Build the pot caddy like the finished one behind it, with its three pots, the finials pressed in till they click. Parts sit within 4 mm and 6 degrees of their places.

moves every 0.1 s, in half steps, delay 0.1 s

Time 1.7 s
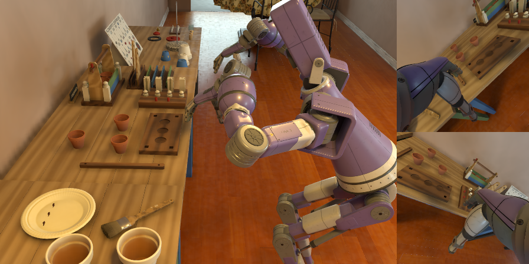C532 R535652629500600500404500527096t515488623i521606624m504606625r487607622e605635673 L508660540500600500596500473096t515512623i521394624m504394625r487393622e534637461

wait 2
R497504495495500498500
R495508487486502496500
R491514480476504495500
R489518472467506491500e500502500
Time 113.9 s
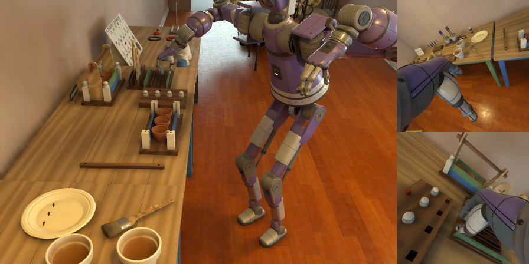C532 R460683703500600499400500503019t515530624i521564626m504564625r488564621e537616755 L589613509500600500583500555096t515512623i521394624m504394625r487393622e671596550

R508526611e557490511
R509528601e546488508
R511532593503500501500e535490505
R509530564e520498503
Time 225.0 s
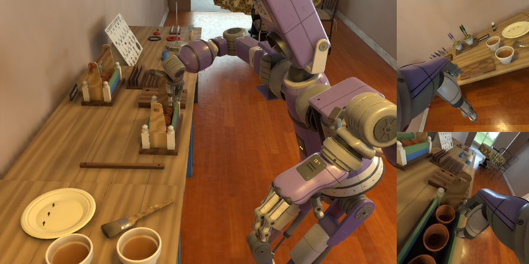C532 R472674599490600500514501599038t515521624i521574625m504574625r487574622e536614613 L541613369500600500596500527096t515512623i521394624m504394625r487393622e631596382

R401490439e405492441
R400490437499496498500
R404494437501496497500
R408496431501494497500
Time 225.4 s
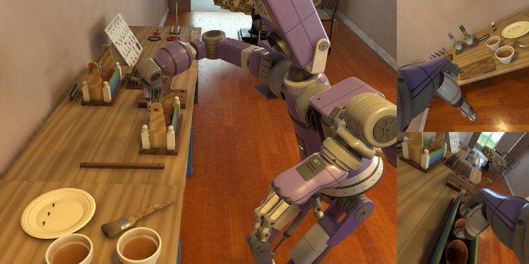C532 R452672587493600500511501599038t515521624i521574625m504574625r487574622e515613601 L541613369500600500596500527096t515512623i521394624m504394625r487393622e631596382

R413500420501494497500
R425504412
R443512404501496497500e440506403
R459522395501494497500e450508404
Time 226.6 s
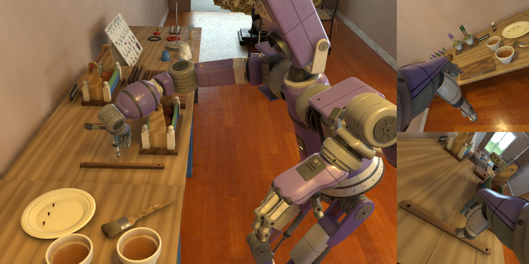C532 R429693535500600500502500600038t515521624i521574625m504574625r487574622e489626551 L541613369500600500596500527096t515512623i521394624m504394625r487393622e631596382

R501522497
hold
hold
hold
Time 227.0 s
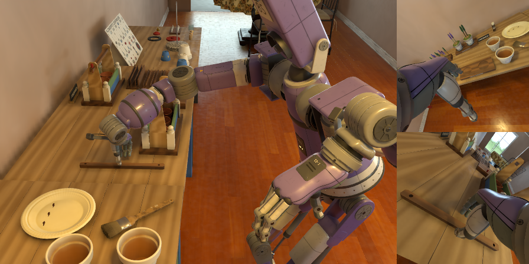C532 R430700533500600500502500600038t515521624i521574625m504574625r487574622e489629548 L541613369500600500596500527096t515512623i521394624m504394625r487393622e631596382

R500516500499500498500
R499534498
R499540498
R499532498
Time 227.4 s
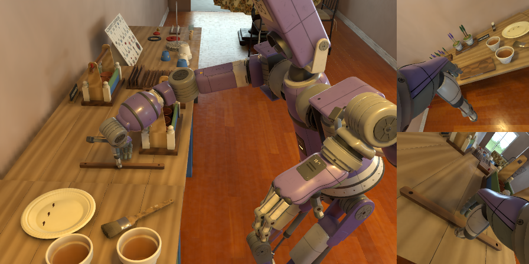C532 R430704533501600500502500600038t515521624i521574625m504574625r487574622e489631546 L541613369500600500596500527096t515512623i521394624m504394625r487393622e631596382

R500518500
hold
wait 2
Rt501509501i501496501m499496501
Rt501510501i502493500m499493499
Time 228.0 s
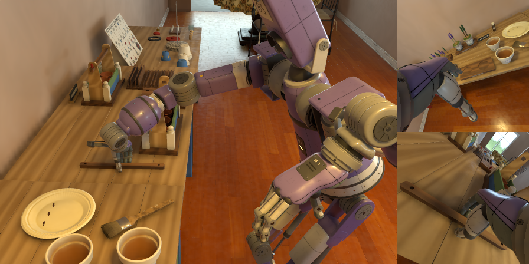C532 R430707533500600500502500600038t515521624i521574625m504574625r487574622e490633544 L541613369500600500596500527096t515512623i521394624m504394625r487393622e631596382

Rt501511500i502493499m500492498
Rt501513498i500491498m500492497
Rt502514498i499492499m500493498
Rt502513498i499494499m500493499
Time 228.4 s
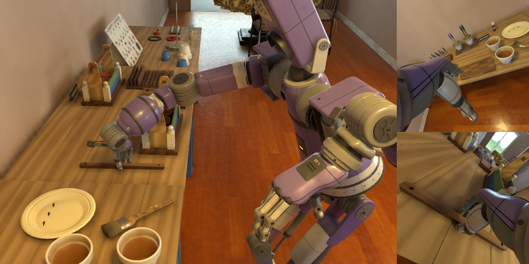C532 R430707533500600500502500600018t516532624i522566625m504566624r487574622e490633544 L541613369500600500596500527096t515512623i521394624m504394625r487393622e631596382

Rt501515496i500493498m500493498
Rt501517495i500492498m501493498
Rt500517495
hold
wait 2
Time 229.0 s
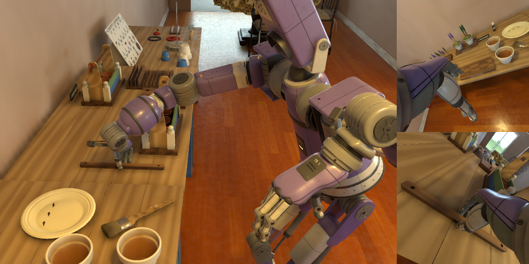C532 R430707533500600500502500600015t516535625i522565626m504565625r487574622e490633544 L541613369500600500596500527096t515512623i521394624m504394625r487393622e631596382

R500488500
R500474500
R500468500
R501474502
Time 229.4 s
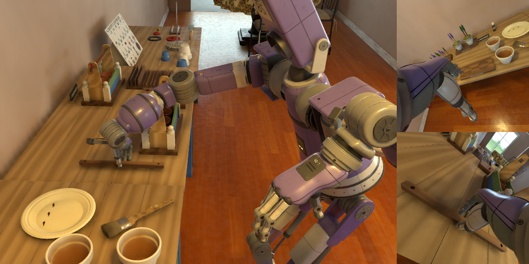C532 R430704533500600500502500600015t516535625i523565626m504565625r487574622e489632545 L541613369500600500596500527096t515512623i521394624m504394625r487393622e631596382

R500484500
hold
hold
hold
R488482500500492500500
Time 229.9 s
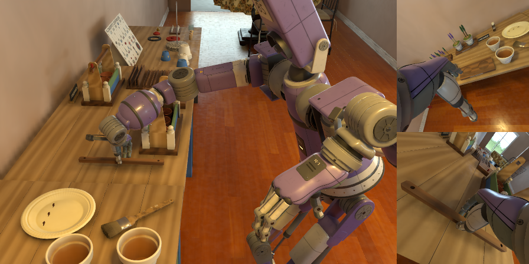C532 R430701533500600500502500600015t516535625i523565626m504565625r487574622e489630547 L541613369500600500596500527096t515512623i521394624m504394625r487393622e631596382

R474462499500484500500
R456438500500474500500
R442424503501466497500
R432412509501462497500
